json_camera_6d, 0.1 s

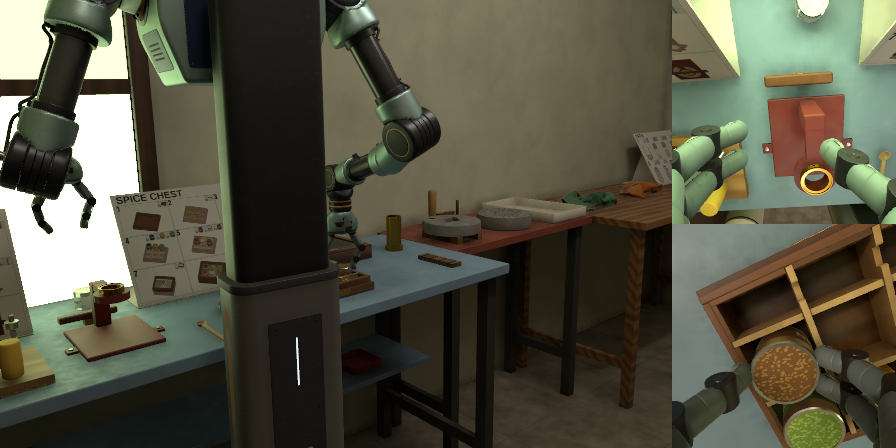R 16 109 1604, 3 98 20, -96 9 -28, 43, tips 0 -31 145, 12 30 147, -12 30 147. L -584 0 1309, 3 98 20, 86 -13 49, 53, tips 0 36 146, 12 -34 147, -12 -35 147. Base. Camera 486, -3 -98 -20
{"right": {"position": [0.016, 0.109, 1.604], "rotation": [0.295, 0.183, -0.938, -0.955, 0.087, -0.283], "gripper": 0.043, "thumb": [0.000, -0.031, 0.145], "index": [0.012, 0.030, 0.147], "middle": [-0.012, 0.030, 0.147]}, "left": {"position": [-0.584, 0.000, 1.309], "rotation": [-0.505, -0.155, 0.849, 0.863, -0.126, 0.490], "gripper": 0.053, "thumb": [0.000, 0.036, 0.146], "index": [0.012, -0.034, 0.147], "middle": [-0.012, -0.035, 0.147]}, "base": [0.000, 0.000, 0.000]}

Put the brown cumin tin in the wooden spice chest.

{"right": {"position": [0.016, 0.109, 1.604], "rotation": [0.295, 0.183, -0.938, -0.955, 0.088, -0.283], "gripper": 0.028, "thumb": [0.000, -0.024, 0.144], "index": [0.012, 0.024, 0.146], "middle": [-0.012, 0.024, 0.146]}, "left": {"position": [-0.585, 0.002, 1.313], "rotation": [-0.527, -0.151, 0.836, 0.849, -0.130, 0.512], "gripper": 0.062, "thumb": [0.000, 0.041, 0.146], "index": [0.012, -0.040, 0.147], "middle": [-0.012, -0.040, 0.147]}, "base": [0.000, 0.000, 0.000]}
